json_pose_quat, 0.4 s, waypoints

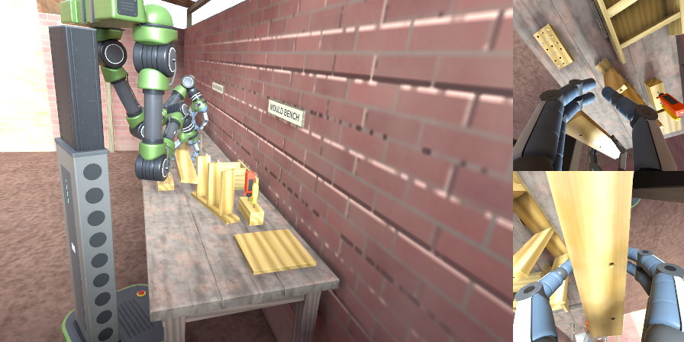R 318 -11 289, -8 25 -96, -93 34 17, 68, tips 0 -42 144, 12 44 147, -12 44 146. L 529 188 384, 0 0 -100, 55 -83 0, 8, tips 0 14 146, 12 -12 146, -12 -12 147. Base. Camera -457 -1317 745, 66 68 -31, 73 -67 8
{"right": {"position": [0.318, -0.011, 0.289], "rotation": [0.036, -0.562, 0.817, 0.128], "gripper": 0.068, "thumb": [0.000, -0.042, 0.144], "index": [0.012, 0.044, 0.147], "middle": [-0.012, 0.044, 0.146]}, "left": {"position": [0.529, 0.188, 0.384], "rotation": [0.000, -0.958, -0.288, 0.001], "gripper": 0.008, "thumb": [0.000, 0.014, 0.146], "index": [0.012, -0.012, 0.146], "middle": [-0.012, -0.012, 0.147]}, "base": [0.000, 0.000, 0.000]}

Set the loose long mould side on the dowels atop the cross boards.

{"right": {"position": [0.357, -0.021, 0.311], "rotation": [-0.003, -0.661, 0.750, 0.003], "gripper": 0.053, "thumb": [0.000, -0.005, 0.134], "index": [0.012, 0.013, 0.141], "middle": [-0.012, 0.012, 0.140]}, "left": {"gripper": 0.009, "middle": [-0.012, -0.011, 0.147]}}
